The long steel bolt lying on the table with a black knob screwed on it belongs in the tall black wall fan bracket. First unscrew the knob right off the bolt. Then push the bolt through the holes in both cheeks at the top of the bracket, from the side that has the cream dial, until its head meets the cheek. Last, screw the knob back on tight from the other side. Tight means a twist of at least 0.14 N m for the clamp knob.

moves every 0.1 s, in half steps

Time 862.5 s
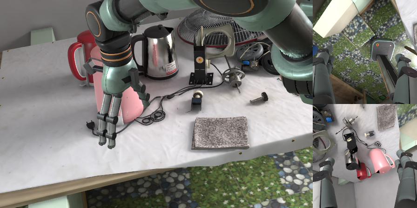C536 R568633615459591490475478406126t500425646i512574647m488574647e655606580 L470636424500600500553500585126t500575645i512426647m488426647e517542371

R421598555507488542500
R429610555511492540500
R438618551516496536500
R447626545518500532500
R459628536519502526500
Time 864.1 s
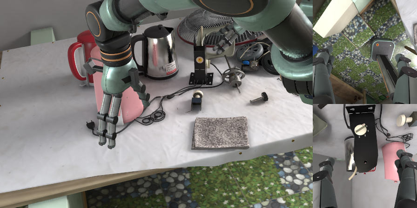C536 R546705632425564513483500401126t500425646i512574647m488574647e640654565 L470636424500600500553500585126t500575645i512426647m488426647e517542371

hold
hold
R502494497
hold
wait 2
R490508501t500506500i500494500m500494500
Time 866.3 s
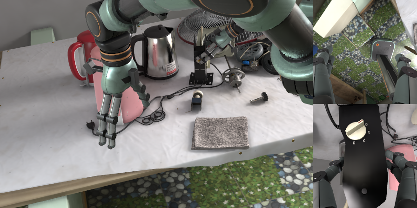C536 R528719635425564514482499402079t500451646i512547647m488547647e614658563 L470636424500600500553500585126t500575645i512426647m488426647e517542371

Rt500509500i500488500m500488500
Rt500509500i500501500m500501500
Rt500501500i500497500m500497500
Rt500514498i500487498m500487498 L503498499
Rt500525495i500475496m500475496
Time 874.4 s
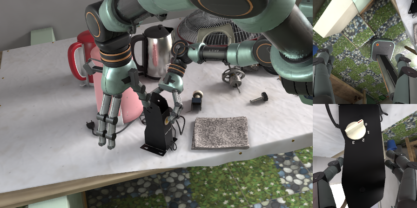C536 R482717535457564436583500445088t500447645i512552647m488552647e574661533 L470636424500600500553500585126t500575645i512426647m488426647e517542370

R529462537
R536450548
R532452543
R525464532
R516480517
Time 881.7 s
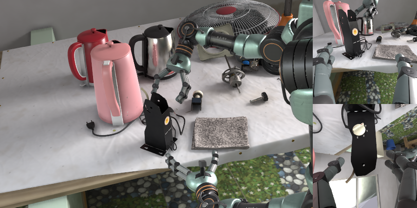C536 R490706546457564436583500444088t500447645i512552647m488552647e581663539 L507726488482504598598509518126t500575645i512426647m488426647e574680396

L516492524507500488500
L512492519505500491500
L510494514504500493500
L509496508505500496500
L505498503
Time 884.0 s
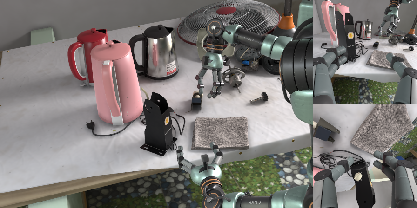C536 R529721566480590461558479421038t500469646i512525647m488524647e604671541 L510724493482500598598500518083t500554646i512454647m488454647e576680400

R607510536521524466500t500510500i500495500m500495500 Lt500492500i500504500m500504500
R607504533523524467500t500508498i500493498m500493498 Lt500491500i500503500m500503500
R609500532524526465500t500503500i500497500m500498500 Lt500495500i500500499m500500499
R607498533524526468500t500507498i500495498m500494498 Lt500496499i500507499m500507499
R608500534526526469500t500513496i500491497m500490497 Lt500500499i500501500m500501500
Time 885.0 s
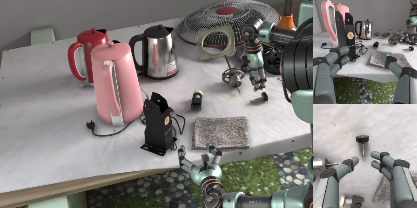C536 R576732587511599493522491403025t500479646i512520647m488521647e635670546 L510724493482500598598500518066t500542645i512459647m488459647e576680400

hold
hold
hold
hold
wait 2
R499498497
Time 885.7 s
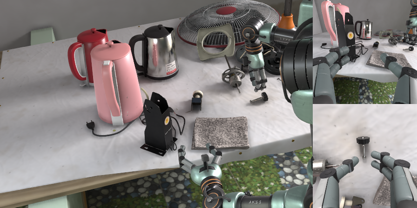C536 R577732587511599493522491403026t500478646i512521647m488521647e636670546 L510724493482500598598500518065t500542645i512459647m488459647e576680400

R498498496
hold
hold
hold
R501516498
R504536498
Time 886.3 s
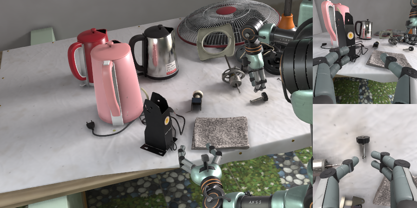C536 R576733587511599493522491403026t500478646i512521647m488521647e635670546 L510724493482500598598500518065t500542645i512459647m488459647e576680400

R506552499501500498500
R507560500
R506550499
R507536497
R504520498
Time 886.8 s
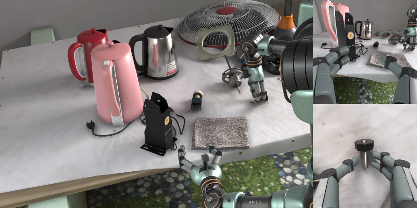C536 R578747587512599493522491403026t500478646i512521647m488521647e632673542 L510724493482500598598500518065t500542645i512459647m488459647e576680400

hold
Rt500499500
hold
Rt500504500i500496500m500496500
Ri500495500m500495500
Rt500504500m500495500
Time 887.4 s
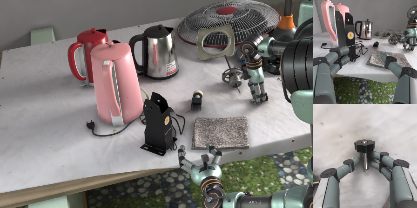C536 R578748587511599494522492403020t500481645i512518647m488519647e631673542 L510724493482500598598500518065t500542645i512459647m488459647e576680400

Rt500505500i500495500m500495500
Ri500495500m500495500
Rt500504500i500495500m500495500
Rt500504500i500495500m500495500
Rt500504500i500495500m500495500
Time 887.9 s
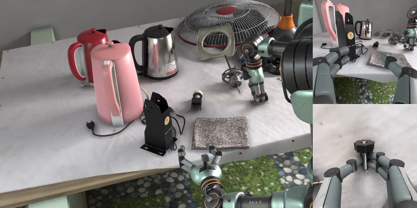C536 R578748587511599494522491403008t500487645i512512647m488512647e632673542 L510724493482500598598500518065t500542645i512459647m488459647e576680400

Rt500504500i500495500m500495500
Rt500499500i500499500m500499500
Rt500503498i500497498m500497498
Rt500507497i500495497m500495497
Rt500509496i500494497m500494497
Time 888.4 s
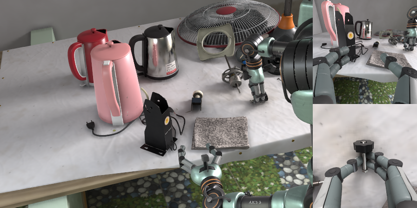C536 R578748587511599494522491403004t500488645i512509646m488509646e632673542 L510724493482500598598500518065t500542645i512459647m488459647e576680400

hold
hold
R499466502500502500500
R497432505
R496406500499502502500
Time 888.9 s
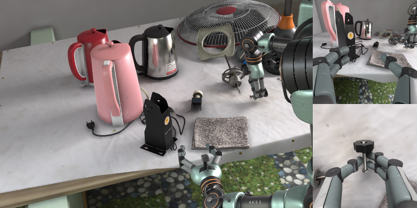C536 R577741587511599494521491403003t500489645i512509646m488509646e633671544 L510724493482500598598500518065t500542645i512459647m488459647e576680400

R489402484494500506500
R468438449483500516500
R447486418470502526500
R436512402464504532500
R433518400463506533500
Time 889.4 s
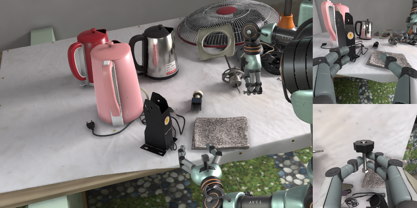C536 R567730572494597475523477405003t500489645i512509646m488509646e637671544 L510724493482500598598500518065t500542645i512459647m488459647e576680400

R432516404463508533500
R431510406463512533500
R429504406463516533500
R428498408460520534500
R425492409459524536500
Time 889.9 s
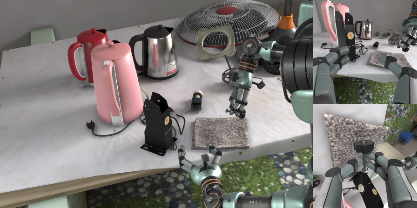C536 R546732546462575447522452415003t500489645i512509646m488509646e634676533 L510724493482500598598500518065t500542645i512459647m488459647e576680400

R427486417458526533500
R429480425458530530500
R428476434456534529500
R435474446456536525500
R439474455456538522500
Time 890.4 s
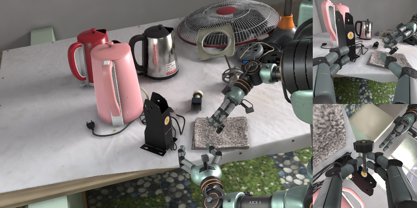C536 R528727528432541440517429432003t500489645i512509646m488509646e631680519 L510724493482500598598500518065t500542645i512459647m488459647e576680400

R442476464455542519500
R447482472453544515500
R454488479450546512500
R459494486453546508500
R468504492451546503500
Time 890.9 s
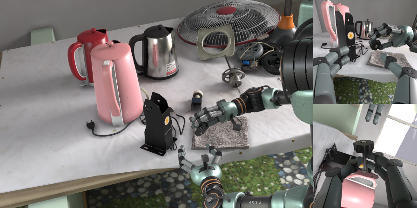C536 R511721521406505467506406467003t500489645i512509646m488509646e626681503 L510724493482500598598500518065t500542645i512459647m488459647e576680400

R474512493451544500500
R484516492459536498500
R490516494471526498500
R498508496485514498500
hold
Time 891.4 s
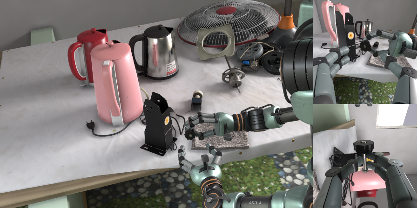C536 R507725520400500494500400498003t500489645i512509646m488509646e623680493 L510724493482500598598500518065t500542645i512459647m488459647e576680400

hold
R500498500500500500500
hold
hold
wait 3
R503498502
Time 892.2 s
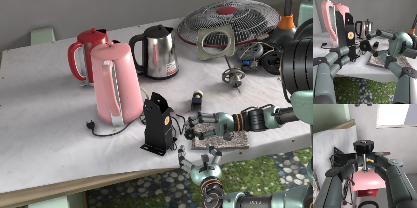C536 R507725520400500494500400498003t500489645i512509646m488509646e623680492 L510724493482500598598500518065t500542645i512459647m488459647e576680400

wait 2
R501498498
hold
L501498510500502500500t500495500i500505500m500505500
L497500528
L492500551500504500500t500495500i500505500m500505500
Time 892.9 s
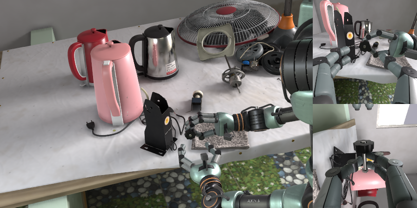C536 R507725520400500494500400498003t500489645i512509646m488509646e623680492 L509725495483500599599500517060t500539645i512462647m488462647e575680402

L490498569500504500500t500495500i500505500m500505500
L491498567500504500500t500495500i500505500m500505500
L493498552500504500500t500499500i500501500m500501500
L496498533t500492499i500507499m500507499
Lt500498500i500502500m500502500
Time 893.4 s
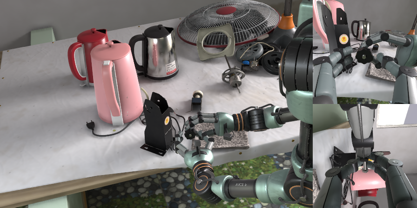C536 R507725520400501494500400498003t500489645i512509646m488509646e623680492 L507725511486499599599500514049t500533645i512467647m488467647e569681414

Lt500492499i500506499m500506499
Lt500502500i500499500m500499500
Li500499500m500499500
Lt500494501i500507501m500507501
Lt500489500i500511500m500511500
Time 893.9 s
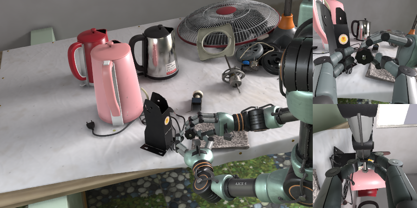C536 R507725520400500494500400498003t500489645i512509646m488509646e623680492 L507725511486500599599500514044t500531645i512470646m488470646e569681414

Lt500489500i500512500m500512500
Lt500493498i500506498m500506498
Lt500484494i500513496m500512496
Lt500473487i500520492m500520492
Lt500472487i500522492m500521492
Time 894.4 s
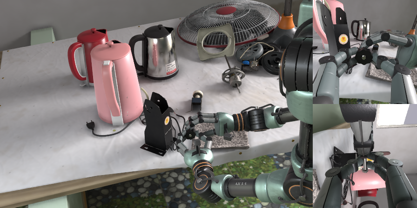C536 R507725520400500494500400498003t500489645i512509646m488509646e623680492 L507725511486500599599500514026t500522645i512478646m488479646e569681414

Lt500471486i500524491m500522491
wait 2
Rt500504499i500497499m500497499 Lt500473487
Rt500499500i500499500m500499500
Rt500498500i500502500m500502500
Rt500497500i500503500m500503500
Rt500497500i500504500m500504500
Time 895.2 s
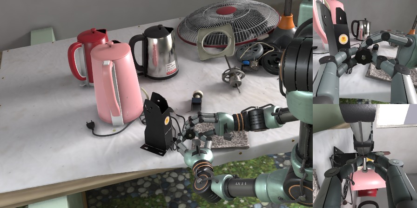C536 R507725520400500494500400498007t500487645i512511646m488511646e623680492 L507725511486500599599500514025t500521644i512478646m488479646e569681414

Rt500492500i500509500m500509500
Rt500492500i500510500m500510500
Rt500493500
hold
hold
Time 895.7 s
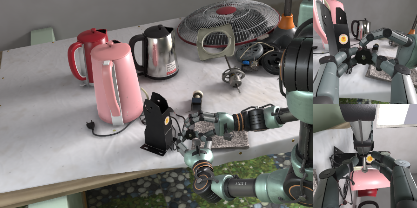C536 R507725520400500494500400498027t500478645i512521646m488521646e623680492 L507725511486500599599500514025t500521644i512478646m488479646e569681414

R507498500
R514498500
R523498500
R532498501
R536496503501496503500 L502498501500502512500
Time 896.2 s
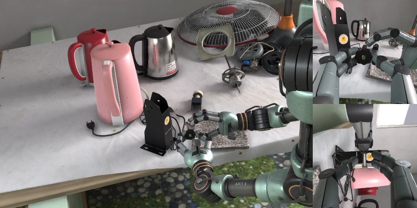C536 R511725521400501494499400498028t500477645i512522646m488522646e627680492 L507725511486500599599500514025t500521644i512478646m488479646e569681414

R535494505502492504500 L500496504497504531500
R530492509505488503500 L497492505496506552500
R521492511507486504500 L497490508496508571500
R513490510507484504500 L497492508495510580500
R504490509507484504500 L499490506496510582500
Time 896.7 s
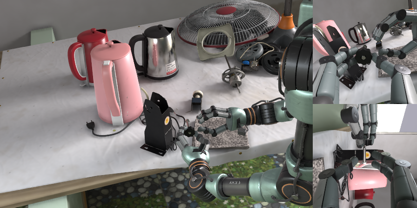C536 R518723523401498483503400494028t500477645i512522646m488522646e632680498 L507723513493498600587548507025t500521644i512478646m488479646e564681415

R499490509507484504500 L497490505500510584500
R499490509507484504500 L497490505501508583500
R499488509507484504500 L496488507502508584500
R501490510507484504500 L499490506502508584500
R501490510507484504500 L498490503505508583500
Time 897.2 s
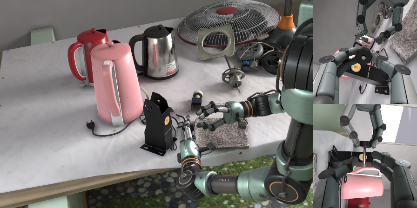C536 R518721525405496470508401489028t500477645i512522646m488522646e629681507 L506721514503496600535593503025t500521644i512478646m488479646e558681417

R499490509507484504500 L498490503507508584500
R499490509507484504500 L495490504508508585500
R499490509508486503500 L496490502511506582500
R499490509508486503500 L496490502511506582500
R499488509507484504500 L499490502512506583500
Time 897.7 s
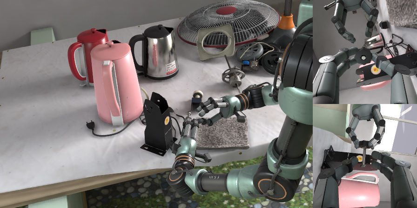C536 R517718528411495455513402484028t500477645i512522646m488522646e626681515 L505719516514495599453588511025t500521644i512478646m488479646e552680418

R499490509507484504500 L497488501513506581500
R499490509507484504500 L496490500516508580500
R499490509507484504500 L494490501518508582500
R499490509507484504500 L496490500518506582500
R499490509507484504500 L497490498519506580500
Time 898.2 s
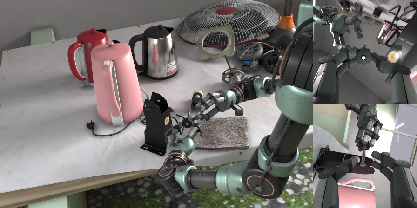C536 R517716530419495442520404480028t500477645i512522646m488522646e620680522 L504717516524495597408530524025t500521644i512478646m488479646e546679420

R499488509507484504500 L495488497522506582500
R499488509507486504500 L494488499523508580500
R499490509507484504500 L495490497523508580500
R499490509507484504500 L495488497526508580500
R499490509508484503500 L495490497528508576500
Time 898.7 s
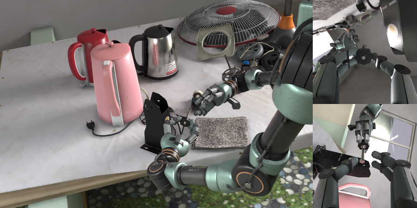C536 R517714533428496430527406478028t500477645i512522646m488522646e612678530 L502714516534497594416453528025t500521644i512478646m488479646e540678422

R500490507508484503500 L495488497530506577500
R497488508507484504500 L494488494530506580500
R497488508507484504500 L494486494533508579500
R497488508507484504500 L494488494534510578500
R496490507507486504500 L494490494534508575500
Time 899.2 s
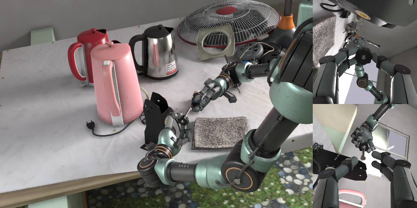C536 R516712535439498420533409477028t500477645i512522646m488522646e604674536 L501712515543498590471405511025t500521644i512478646m488479646e535676423

R492490502507484504500 L493488493535508576500
R488490497507486504500 L494486491538510575500
R480490490506488501500 L493486493539510574500
R481494486504492500500 L495488492535508564500
R485496486 L495490492528506550500
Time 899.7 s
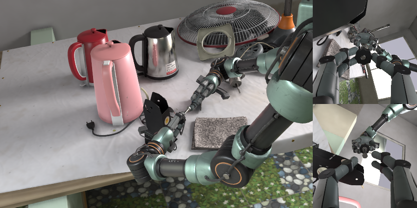C536 R512710534449501414538411476028t500477645i512522646m488522646e594669539 L499709513551500586537410478025t500521644i512478646m488479646e529673425

R492496490 L499492494518504532500
L501494498i500524490m500522492
R499498497
hold
L501498498
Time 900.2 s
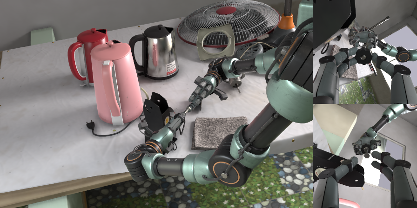C536 R511710533449501414539411476028t500477645i512522646m488522646e593669539 L498708513553500585549418470025t500521644i512478646m488479646e528673425

L501496498502500501500
Re503508499 Le500506500
R503496499e509518496 Le504516498
R503496499e512528496 Le508524495
Re515532495 Le509530494
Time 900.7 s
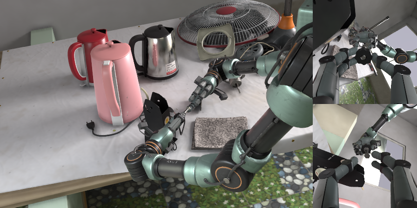C536 R511710533449501414538411476028t500477645i512522646m488522646e595673538 L498708513553500585549418470025t500521644i512478646m488479646e530676424

Re515538495 Le510536495
Re518544494 Le511540493
Re517546496 Le510544495
Re517548496 Le509546494
Re514548497 Le508546495
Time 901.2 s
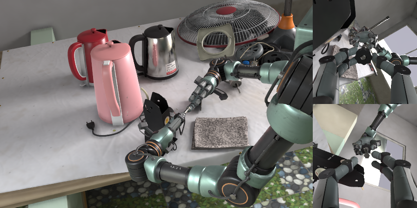C536 R511710533449502414538411476028t500477645i512522646m488522646e600685536 L498708513553500585549418470025t500521644i512478646m488479646e533687422

R501496498e513546498 Le507544497
Re510544499 Le505544496
Re509542501 Le504542498
Re506538501 Le501538498
Re506534501 Le500534500
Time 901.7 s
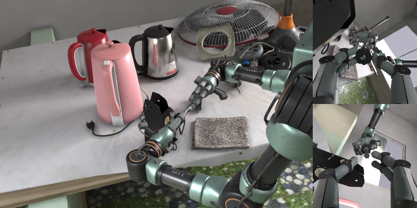C536 R511710533449502414538411476028t500477645i512522646m488522646e604697536 L498708513553500585549418470025t500521644i512478646m488479646e535699421

Re503528502 L501498498e500528500
R503500499e502522501 Le499522502
Re501516503 Le499516502
R501500498 L501500498
hold
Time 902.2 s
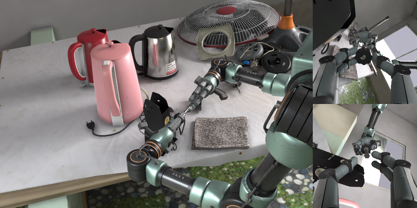C536 R511710533449501414538411476028t500477645i512522646m488522646e605702537 L498708513553500585549418470025t500521644i512478646m488479646e535705421

hold
hold
R499498490
R496498483500502500500
R495500478498504499500
R494500475499506497500
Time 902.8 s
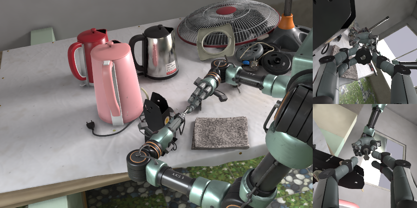C536 R510710530448501415538411476028t500477645i512522646m488522646e605703534 L498708513553500585549418470025t500521644i512478646m488479646e535705421

R494500475
R496498483500504500500
R499498490
hold
hold
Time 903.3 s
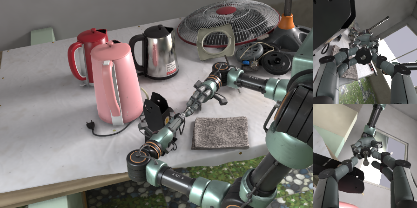C536 R509710527445501416536410475028t500477645i512522646m488522646e606705531 L498708513553500585549418470025t500521644i512478646m488479646e535705421

hold
Lt500474488i500525490m500521492
Rt500508500m500491500
Rt500522494m500480492
Rt500522494m500480492
Rt500520493m500481491
Rt500522490m500481490
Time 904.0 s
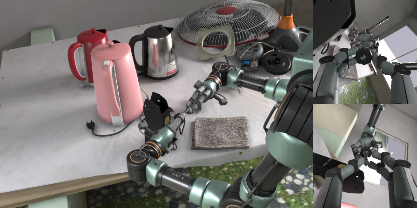C536 R509710527445501416536410475010t500491643i512522646m488513644e606705531 L498708513553500585549418470025t500521644i512478646m488479646e535705421

Rm500481491
Rm500480490
Rt500518491m500478489
hold
Rt500517491
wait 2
R501498498
L501498498498500499500
L501498498492500490500
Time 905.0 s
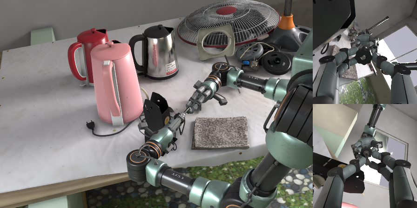C536 R508710527445501416536410475008t500494644i512522646m488515645e606705531 L498708513553500585548418470025t500521644i512478646m488479646e535705421

L501498498487500483500
L501498498485500479500
L500498500483500478500
L500498500487500480500
L501498498489500484500
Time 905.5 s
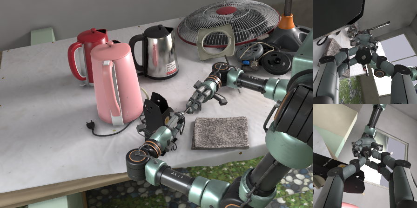C536 R508710527445501416536410475008t500494644i512522646m488515645e606705531 L498708513553501585532407480025t500521644i512479646m488479646e535705421

L501498498489500484500
L501498498489500484500
L500498500488502485500
L500498500488502485500
Ri500499500m501489495 L500500500489500484500
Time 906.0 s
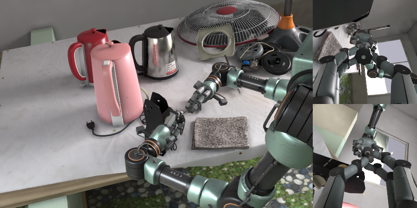C536 R508710527445502416536410475000t500499642i512523647m488504640e606705531 L498708513555501584518402489025t500521644i512478647m488479646e534704422

Ri500499500m500489494 L501502498489498484500
L501500498486500484500
Rt500512493 L501500498487500487500t500475489i500525489m500520493
hold
L500502500498498499500
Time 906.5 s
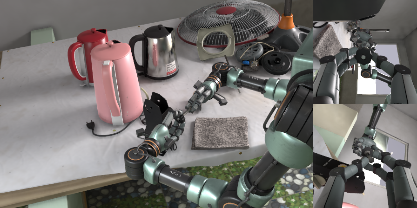C536 R508710527445501416536410475000t500499641i512522647m488503640e606705531 L498708513555501583505400498025t500521644i512478647m488479646e534704422

hold
hold
R501498498 L501498498500500500500
hold
hold
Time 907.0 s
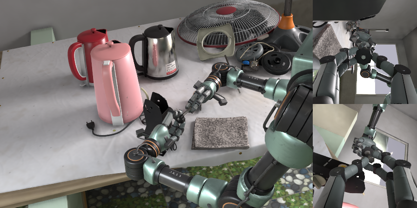C536 R508710527445501416536410475000t500500641i512522647m488503640e606705531 L498708513556500583504400498025t500521644i512478647m488479646e533704422

hold
hold
R505496503
R507496507
R510498511
R511498512
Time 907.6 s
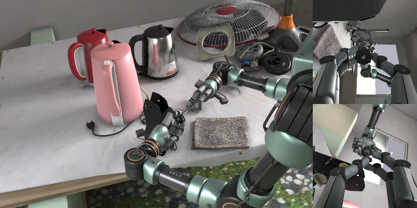C536 R510710529445501416536410475000t500501641i512522647m488504640e607704532 L498708513555501583504400498025t500521644i512478647m488479646e533704422

R510498511t500511493
R508498510
hold
hold
hold
hold
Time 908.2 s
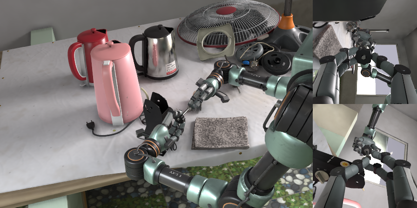C536 R511710531445501416536410475000t500501641i512522647m488504640e608704534 L498708513555501583505400498025t500521644i512478647m488479646e533704422

R503498499495500492500t500493502i500495500m500513507 L503498499499498502500
R503498499489500484500t500476505i500500499m500519507 L503498499499494502500
R504496498484498476500t500475505i500501500 L502496497497492501500
R502496497480498471500t500481503 L502496497497490501500
R501496498480500471500 L502496497498490503500
